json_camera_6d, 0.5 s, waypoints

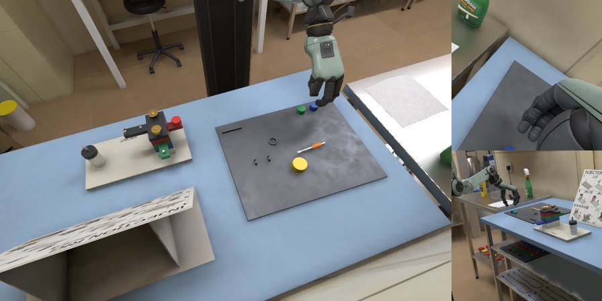R 283 -173 714, 4 53 85, 18 83 -53, 35, tips 20 29 148, 30 83 150, 8 83 150, -13 48 79. Base. Camera 600, -4 -53 -85
{"arm": {"position": [0.283, -0.173, 0.714], "rotation": [0.982, -0.177, 0.063, 0.183, 0.830, -0.527], "gripper": 0.035, "thumb": [0.020, 0.029, 0.148], "index": [0.030, 0.083, 0.150], "middle": [0.008, 0.083, 0.150], "ring": [-0.013, 0.048, 0.079]}, "base": [0.000, 0.000, 0.000]}

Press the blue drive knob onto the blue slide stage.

{"arm": {"position": [0.284, -0.150, 0.751], "rotation": [0.982, -0.177, 0.061, 0.183, 0.830, -0.528], "gripper": 0.035, "thumb": [0.020, 0.029, 0.148], "index": [0.030, 0.084, 0.150], "middle": [0.008, 0.083, 0.150], "ring": [-0.013, 0.048, 0.079]}, "base": [0.000, 0.000, 0.000]}
